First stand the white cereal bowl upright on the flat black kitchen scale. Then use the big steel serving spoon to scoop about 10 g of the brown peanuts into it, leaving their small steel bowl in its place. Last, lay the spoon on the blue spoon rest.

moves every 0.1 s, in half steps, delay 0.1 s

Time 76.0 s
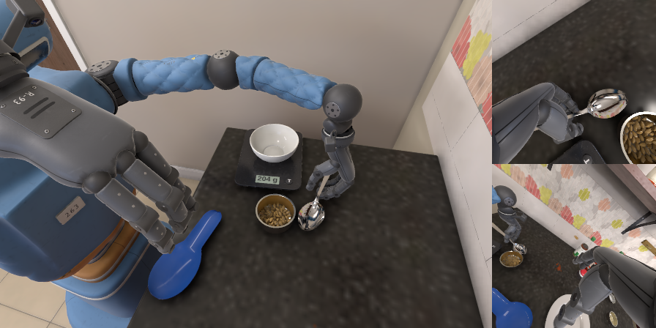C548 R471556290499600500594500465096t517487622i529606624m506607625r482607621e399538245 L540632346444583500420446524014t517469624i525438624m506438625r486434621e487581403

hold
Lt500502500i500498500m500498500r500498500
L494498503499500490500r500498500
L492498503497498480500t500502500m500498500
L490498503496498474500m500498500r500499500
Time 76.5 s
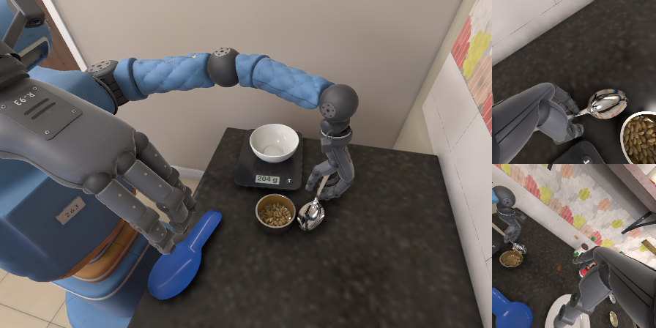C548 R471556290499600500594501465096t517487622i529606624m506607625r482607621e399538245 L539632346449586500417450525017t517470624i525436624m506437624r486434621e487581406

L490498501498500470500
L490498501497500468500
L490496501496498470500e494486541
L490496503496498474500r500501500
L490498503497500478500r500502500
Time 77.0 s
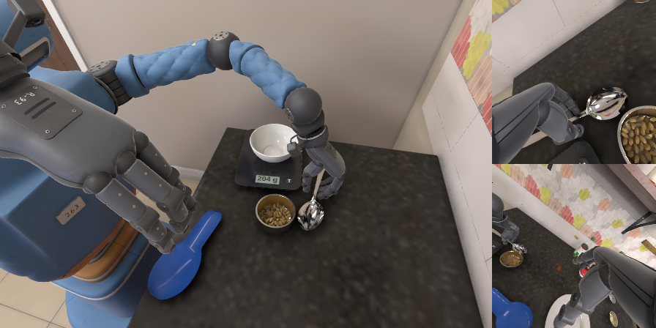C548 R471556290499600500594501465096t517487622i529606624m506607625r482607621e399538245 L538632346475597497406476524019t517471624i525436624m506435624r486433621e486578421

L494498501498500486500
hold
hold
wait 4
L498496498
hold
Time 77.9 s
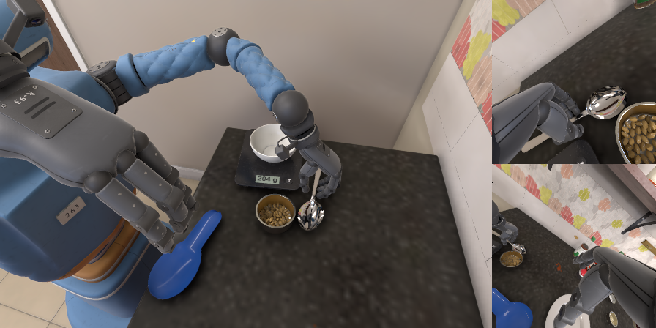C548 R471556290499600500594500465096t517487622i529606624m506607625r482607621e399538245 L538633346483598496404484525019t517471624i525436624m506435624r486435621e486577425

hold
hold
L500496502499506508500t500498500r500502500
L505496503501510518500t501492498i500503499m500502499
L507498505504512526500t500498500i500500501m500501500
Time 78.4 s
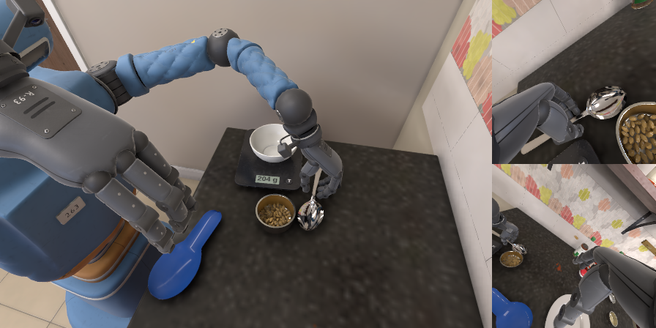C548 R471556290499600500594500465096t517487622i529606624m506607625r482607621e399538245 L538632347478597496406480527017t517470624i525436624m506435624r486436621e486577425

L507498505504514530500t501493498i500504499m500502499
L503498506505512532500t500503501i500500501m500501501
L497498507507510533500t500498499i500502499m500501500
L492498503508508527500t500493498i500504499m500502500
L488500502507504521500t500503501i500499500m500500501
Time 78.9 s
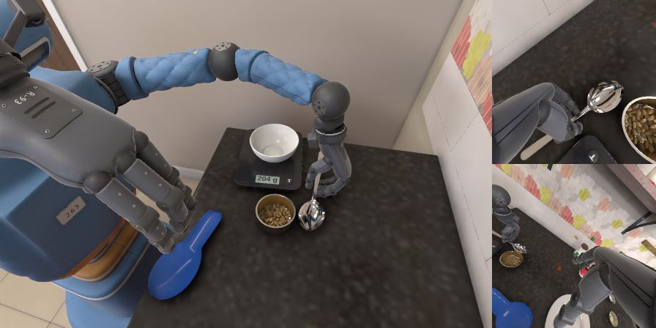C548 R471556290499600500594500465096t517487622i529606624m506607625r482607621e399538245 L539632348450587504420452535010t517465622i525439624m506438624r486437621e487581412

L490500503m500499501
L494500503503500504500
hold
L496502503
Lt500497500i500502500m500502500r500503500
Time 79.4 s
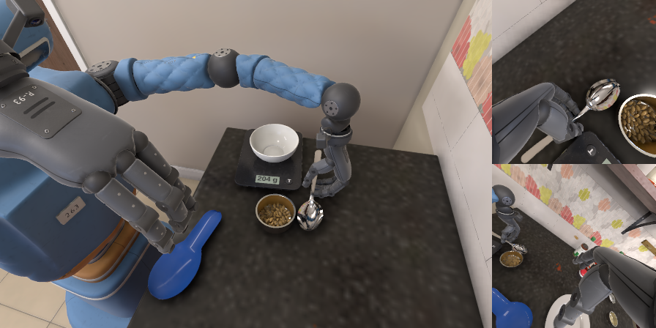C548 R471556290499600500594500465096t517487622i529606624m506607625r482607621e399538245 L538632348444583507424445535014t517469624i525437624m506439624r486437621e487582406

L496500503t500494500i500504500m500504500r500505500
Lm500504500r500505500
Lt500495500i500504500m500504500r500506500
L496496503t500495500i500504500m500505500r501506500
Lt500495500i500504500m500505500r501506500
Lt500500499i500505500m500500499r500500499
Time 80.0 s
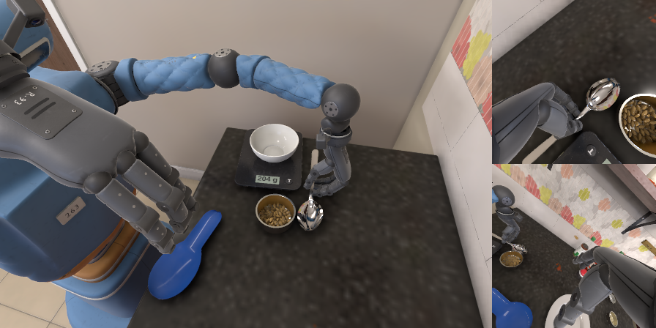C548 R471556290499600500594501465096t517487622i529606624m506607625r482607621e399538245 L538632348444582508424445535003t517463624i524443625m506444625r487444622e487582406

Lt500491497i500503499m500502499r500503499
Lt502476490i499511495m500506497r500504498
Lt505464482i499518491m500511495r500505498
Lt506464479i498521489m500512494r501507497
Lm500510495r500503499
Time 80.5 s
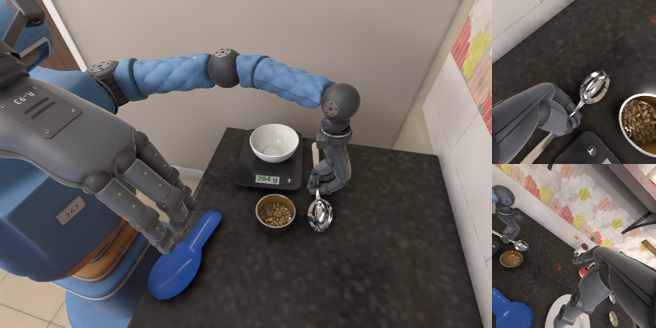C548 R471556290499600500594500465096t517487622i529606624m506607625r482607621e399538245 L538632348444582507424445535000t516453621i524446624m506447624r487449620e487582406

L496494501t506473484i499518491m500509495
L496482501t505480489i499514493m500507496
L496470501t504486494i499510496m500505498r500499501
L496464501t503490496i499508497m500504499r500498501
L496464501t503487494i499510496m500505498r500499501
